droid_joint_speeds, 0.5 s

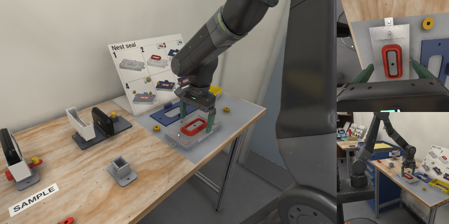R joints -2 31 100 0 49 -102, 483 -50 45, 0 0 -100, 97 25 0, 110. Torso joints 449. Base. Camera 42 321 440, 73 -43 -53, -49 -87 2

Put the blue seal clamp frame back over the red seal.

[0.02, 0.18, -0.52, 0.00, 0.33, -0.02, 0.00, 0.000, 0.000, 0.000, 0.000]
